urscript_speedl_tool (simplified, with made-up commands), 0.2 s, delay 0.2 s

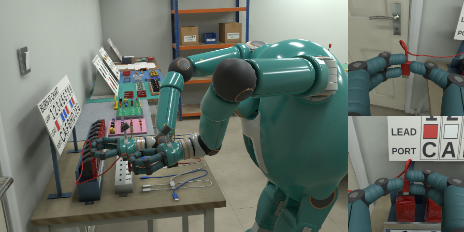R -287 426 1074, -99 -2 -14, -14 -5 99, 4, tips 0 -12 129, 12 8 130, -12 11 131. L -137 398 896, -96 12 -27, -27 2 96, 7, tips 0 13 131, 12 -8 133, -12 -13 132. Base. Camera 587, -1 29 96, 100 4 0

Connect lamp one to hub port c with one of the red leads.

right: speedl(in_tool([-0.007, 0.000, 0.000, 0.00, 0.00, 0.00]), a=5)
right: rq_move(255)
right: set_thumb([0.000, 0.000, 0.000])
right: set_index([0.000, 0.000, 0.000])
right: set_middle([0.000, 0.000, 0.000])
left: speedl(in_tool([0.000, 0.000, 0.000, 0.00, 0.00, 0.00]), a=5)
left: rq_move(255)
left: set_thumb([0.000, 0.000, 0.000])
left: set_index([0.000, 0.000, 0.000])
left: set_middle([0.000, 0.000, 0.000])
set_base([0.000, 0.000, 0.00])
